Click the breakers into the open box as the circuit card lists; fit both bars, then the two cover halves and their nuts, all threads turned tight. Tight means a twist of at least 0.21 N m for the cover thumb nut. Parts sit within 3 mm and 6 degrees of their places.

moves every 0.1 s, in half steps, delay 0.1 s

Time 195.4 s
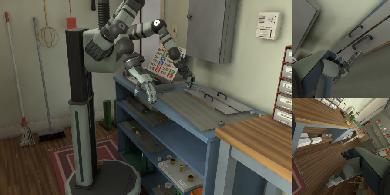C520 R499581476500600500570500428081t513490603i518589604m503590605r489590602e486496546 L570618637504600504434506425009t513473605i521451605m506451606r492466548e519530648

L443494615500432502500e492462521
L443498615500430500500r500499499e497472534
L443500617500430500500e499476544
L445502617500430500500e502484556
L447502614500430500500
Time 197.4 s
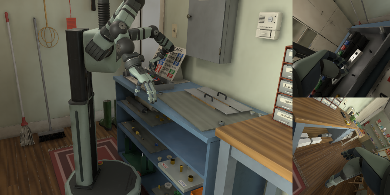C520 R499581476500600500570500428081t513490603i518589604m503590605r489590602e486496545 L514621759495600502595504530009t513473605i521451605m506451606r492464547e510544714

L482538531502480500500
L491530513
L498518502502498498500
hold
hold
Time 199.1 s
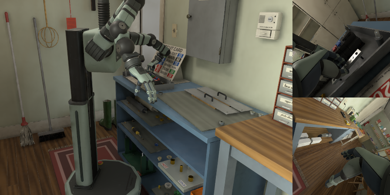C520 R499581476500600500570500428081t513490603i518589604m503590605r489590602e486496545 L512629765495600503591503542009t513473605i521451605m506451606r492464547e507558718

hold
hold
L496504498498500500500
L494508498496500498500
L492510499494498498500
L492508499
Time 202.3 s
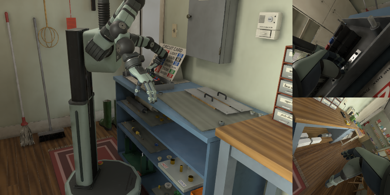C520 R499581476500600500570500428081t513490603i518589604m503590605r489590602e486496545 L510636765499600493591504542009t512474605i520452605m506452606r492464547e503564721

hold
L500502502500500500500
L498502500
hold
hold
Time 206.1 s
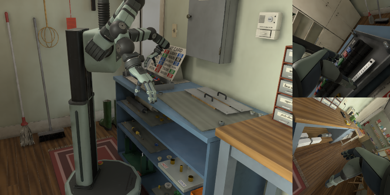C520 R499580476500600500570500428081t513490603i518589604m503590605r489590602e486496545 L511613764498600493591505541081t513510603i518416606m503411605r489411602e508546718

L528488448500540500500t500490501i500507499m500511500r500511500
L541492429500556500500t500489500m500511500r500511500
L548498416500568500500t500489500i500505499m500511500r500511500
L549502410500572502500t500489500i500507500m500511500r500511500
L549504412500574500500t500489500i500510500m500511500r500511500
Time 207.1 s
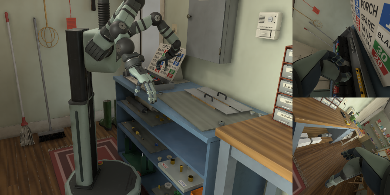C520 R499581476500600500570500428081t513490603i518589604m503590605r489590602e486496545 L534612726492600499576505435035t513485605i518436605m503438605r489437602e514520692

L557508407500572500500t500499500
L559508405498572498500
L562508401498572498500t500494499i500504499m500502500
L566508397500572498500t500499500i500501500m500501500
L566510397498570498500
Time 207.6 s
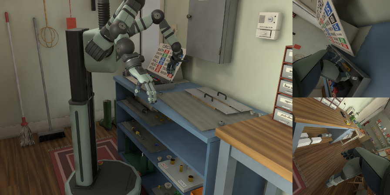C520 R499581476500600500570500428081t513490603i518589604m503590605r489590602e486496545 L550614700494600505516506401031t513483604i518440605m503439605r489439602e517517671

L566510397498566498500i500498500
L568510396498562498500i500499500
L570510396496558498500
L570508396496554498500
L568508396496550498500
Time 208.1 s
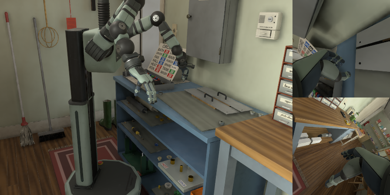C520 R499581475500600500570500428081t513490603i518589604m503590605r489590602e486496545 L572616668498600506451504413030t513482605i518439605m503440605r489439602e516521651

L570510396496548498500
L568512398496548498500
L566514399496548498500e506544475
L563516405496544498500e509552483
L554518422496536498500e506556479
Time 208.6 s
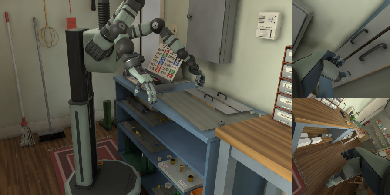C520 R499581475500600500570500428081t513490603i518589604m503590605r489590602e486496545 L589619641500600504419502441030t513482605i518439605m503440605r489439602e517530643

L541520439496530500500
L527524458496522500500
L515522481498510498500
L506514494
hold
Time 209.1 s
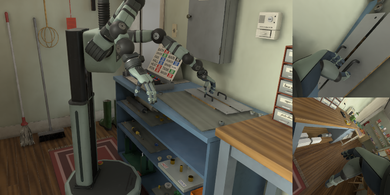C520 R499581475500600500570500428081t513490603i518589604m503590605r489590602e486496546 L600624625501600502407501463030t513482605i518439605m503440605r489439602e518545638

L498502502500500500500
hold
L496500504
hold
hold
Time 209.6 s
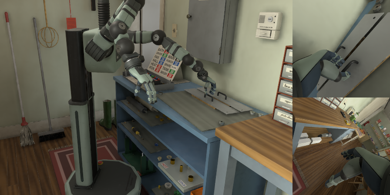C520 R499581475500600500570500428081t513490603i518589604m503590605r489590602e486496546 L600624625501600502407501463030t513482605i518439605m503440605r489439602e518545638

L498502502
hold
hold
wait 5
L496500506
hold
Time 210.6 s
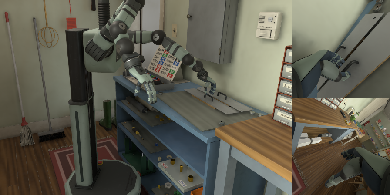C520 R499581475500600500570500428081t513490603i518589604m503590605r489590602e486496546 L600624625501600502407501463030t513482605i518439605m503440605r489439602e518544639

hold
hold
L502518506t500496500i500503500m500503500r500504500
L505536508498500498500t500495500i500505500m500505500r500505500
L503542508t500495500r500505500
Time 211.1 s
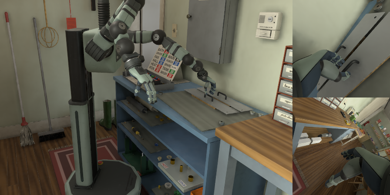C520 R499581475500600500570500428081t513490603i518589604m503590605r489590602e486496546 L600627626501600501407501463027t513480605i518441605m503441605r489441602e518548639

L500534506t500495500i500505500m500505500r500505500
L496520502t500496500i500505500m500505500r500505500
L496506500t500496500i500505500m500505500r500505500
Lt500496500i500505500m500505500r500505500
Lt500495500i500505500m500505500r500505500
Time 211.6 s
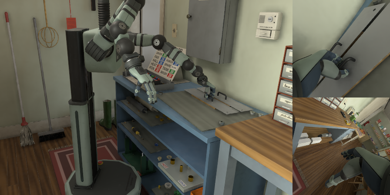C520 R499581475500600500570500428081t513490603i518589604m503590605r489590602e486496546 L601633626501600501407501463014t513474605i518448605m503448605r489448602e519552639

Lt500495500i500505500m500505500r500505500
Lt500495500i500505500m500505500r500506500
Lt500495500i500506500m500505500r500506500
Lt500495500i500505500m500504500
Lt500497500i500503500m500501500
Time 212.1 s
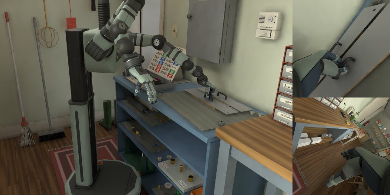C520 R499581475500600500570500428081t513490603i518589604m503590605r489590602e486496546 L601633626501600501407502463000t513468605i518455606m503455605r489456603e519552639

Lt501484494i499510496m500505498r500504500
Lt504471484i498519491m501509495r500504500
Lt506463474i498524485m501511493
Lt506466477i498524486
Li497525485m500509494r502507496
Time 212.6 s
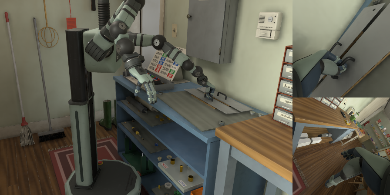C520 R499581475500600500570500428081t513490603i518589604m503590605r489590602e486496546 L601633626501600501407501463000t513461603i518457606m504460604r489461603e519552639

Lt506470480
Lt506470479
Lr501505497
Lt506469479
hold
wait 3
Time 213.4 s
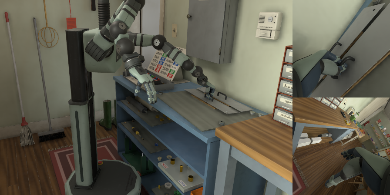C520 R499581475500600500570500428081t513490603i518589604m503590605r489590602e486496546 L601633626501600501407502463000t512460602i518458605m504461603r489463601e519552639

L498496502t507469479
hold
Li497525485
hold
hold
L496482502r501503499
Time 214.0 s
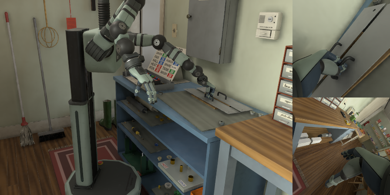C520 R499581475500600500570500428081t513490603i518589604m503590605r489590602e486496546 L601633626501600501407502463000t512460602i518457605m504462603r490463601e519552639

L496466502
L498446502
L496430502t507470480r501504498
L486416505500492500500
L473412508498482502500i497526485
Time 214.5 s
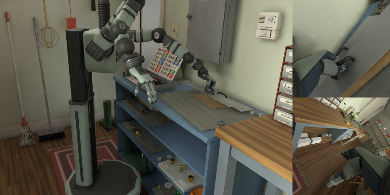C520 R499581475500600500570500428081t513490603i518589604m503590605r489590602e486496546 L601620626502600501407502462000t513460602i518457605m504462603r489463601e518542640

L455428512498464502500
L437452517500450500500e483458487
L427476516502442500500i497526484
L425490520500438502500m500507496
L419500520500438502500i497527484e495502490
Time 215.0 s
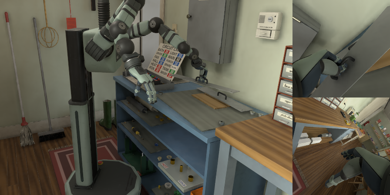C520 R499581475500600500570500428081t513490603i518589604m503590605r489590602e486496545 L584606630501600500435501424000t513460603i518457605m504463602r489464601e513527637

L420502524500438502500e498502494
L418504528500438502500e495498492
L420502528500442500500e496490496
L426500528500448500500r501502499e494482500
L434500529500452502500i497528483e492480501
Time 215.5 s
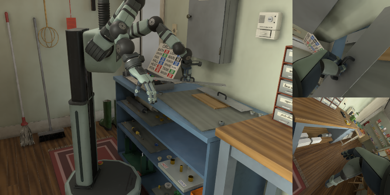C520 R499581475500600500570500428081t513490603i518589604m503590605r489590602e486496546 L564606636502600500484500401000t514460603i518457606m505463603r490464601e512524637

L444502524500460502500e492482501
L456502522500470502500e492482503
L467502517500478502500e496488502
L477500512500484500500
L485500507500492500500
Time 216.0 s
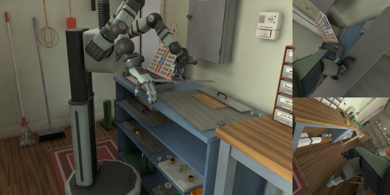C520 R499581475500600500570500428081t513490603i518589604m503590605r489590602e486496546 L554607640501600500509500400000t514460603i518457606m505463603r490464601e511521639

hold
hold
hold
hold
Lt506470481
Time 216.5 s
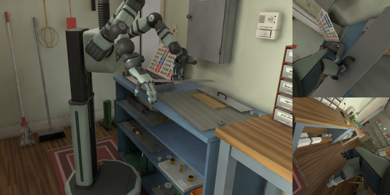C520 R499581475500600500570500428081t513490603i518589604m503590605r489590602e486496546 L553607641501600500511500401000t514460603i518457606m505463603r490464601e511521640

L496502502
hold
hold
L498500504i497528482
hold
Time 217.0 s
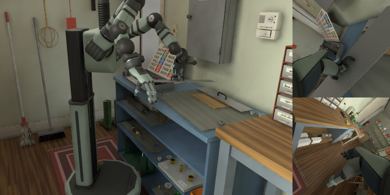C520 R499581475500600500570500428081t513490603i518589604m503590605r489590602e486496546 L553607641501600500511500401000t513461603i518457606m505463603r490464601e512521640

B500500501
B501497510
B503493526
B506489543
B508486555
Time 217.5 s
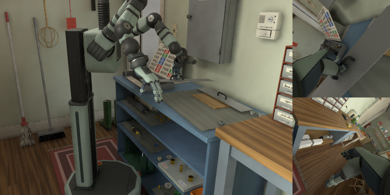C520 R507581477500600500574500432081t513490603i518589604m503590605r489590602e489496546 L552607646501600500517500401000t513461603i518457605m505463603r490464601e511521641

L500500502 B509485561
B508485560
B507487554
B506490542
B504494526
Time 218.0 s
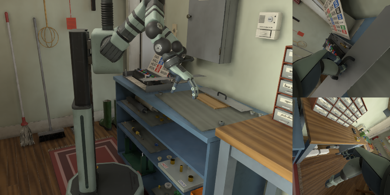C520 R542581491500600500587500451081t513490603i518589604m503590605r489590602e509496555 L547607665501600501539500408000t513461603i518457605m505463603r490464601e508521652

Lt506470481
hold
hold
hold
Li497528482
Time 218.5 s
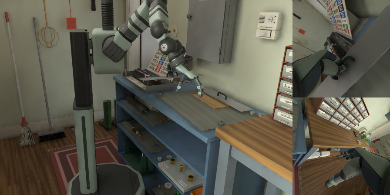C520 R543581492500600500588500452081t513490603i518589604m503590605r489590602e511496555 L546607666501600501540500408000t513461603i518457605m505463603r490464601e508521653

hold
hold
hold
hold
L485498493500498500500
L475496482500494500500e491484491
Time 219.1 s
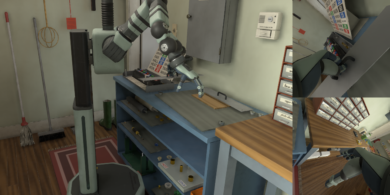C520 R544581492500600500588500452081t513490603i518589604m503590605r489590602e511496555 L546607666501600501540500408000t513461603i518457605m505463603r490464601e507521653

L462496471500490500500e485476487
L449498462500488500500e485476491
L438498455500486500500t506471481
L434496457498484500500e488478499
L436498475498476500500e487474511
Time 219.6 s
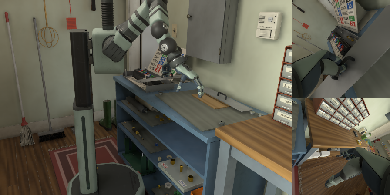C520 R544581492500600500588500452081t513490603i518589604m503590605r489590602e511496555 L534607655501600501550500413000t513461603i518457605m505463603r490464601e505516652

L440500503500468500500e495480533
L449500540500460500500e497482558
L457500572498452500500e492480577
L469498591498450500500e489484587
L478498598498452502500t506471482e487492589
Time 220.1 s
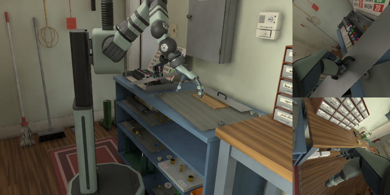C520 R544581492500600500588500452081t513490603i518589604m503590605r489590602e511496555 L520607664501600501578500437000t513461603i518457605m505463603r490464601e503512670

L484500600498456502500i497529482e484498581
L488500601500458500500r501502499e482500572
L492500601500460500500e481502562
L494500603500460500500i497529481e482506554
L496500603500462500500r500502499e485510543
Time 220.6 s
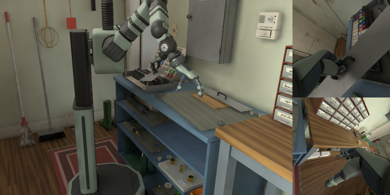C520 R544581492500600500588500452081t513490603i518589604m503590605r489590602e511496555 L517607692500600499597499474000t513461603i518457606m505463602r490463601e499514691

L496500601500462500500e491514535
L496500601502460500500e496518526
L496500601502462500500
L496500599500462500500
L495500597500462500500
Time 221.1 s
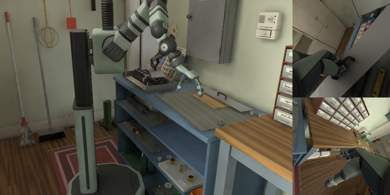C520 R544581492500600500588500452081t513490603i518589604m503590605r489590602e511496555 L517607717501600500600499508000t513461603i518458605m505463602r490463601e498519698

L495500587502468500500
L496500573502472498500
L497502560502476498500
L496502548500482500500
L495504533500488500500
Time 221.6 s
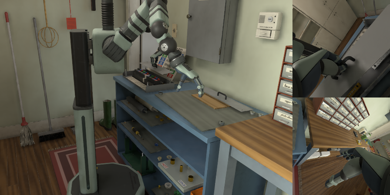C520 R544581492500600500588500452081t513490603i518589604m503590605r489590602e511496555 L517607741501600500592499538000t513461603i518458605m505463602r490463601e503536702

L496506520502492500500
L497502510
L496500500
hold
hold
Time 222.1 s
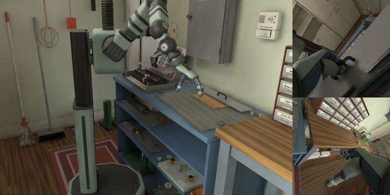C520 R544581492500600500588500452081t513490603i518589604m503590605r489590602e511496555 L517608745501600500590499543000t513461603i518458605m505463602r490463601e503539703

hold
Li497529481
L498498496
hold
L500498496
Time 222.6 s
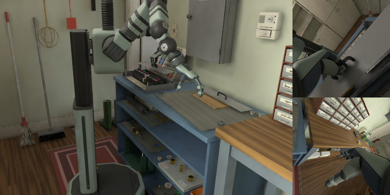C520 R544581492500600500588500452081t513490603i518589604m503590605r489590602e511496555 L517608745501600500590499543000t513461603i518458605m505463602r490463601e503539703

hold
hold
Lt505471482
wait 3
Li497529480
hold
hold
L496510496498500502500
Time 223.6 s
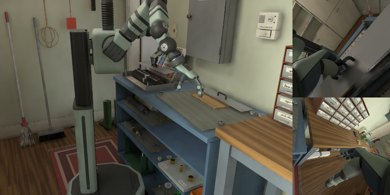C520 R544581492500600500588500452081t513490603i518589604m503590605r489590602e511496555 L517608745501600500590499543000t513461603i518458605m505463602r490463601e503539703

L498522496498500506500
L498530496499502508500t505472483
L500530498497502508500
L498524498496502506500
L498516496498502504500
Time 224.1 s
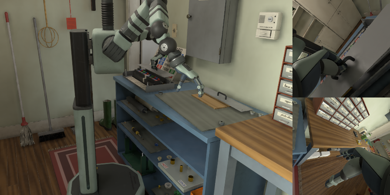C520 R544581492500600500588500452081t513490603i518589604m503590605r489590602e511496555 L517614745495600498591505542000t513461603i518458605m505463602r490463601e504547702

L498508496i497529480
hold
hold
hold
hold
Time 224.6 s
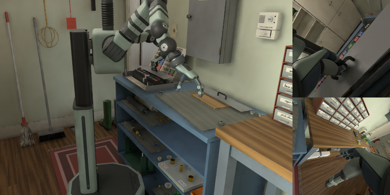C520 R544581492500600500588500452081t513490603i518589604m503590605r489590602e511496555 L517616744493600498591507541000t513461603i518458605m505463602r490463601e504550702

hold
L498500498
L500506498500502500500
L500510498
L500510498500502502500
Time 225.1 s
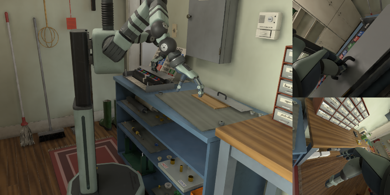C520 R544581492500600500588500452081t513490603i518589604m503590605r489590602e511496555 L518618744493600498591507540000t513461603i518458605m505463602r490463601e504551702

L500508500
L502508500
L500508500i497530480
L498506500
L496504498
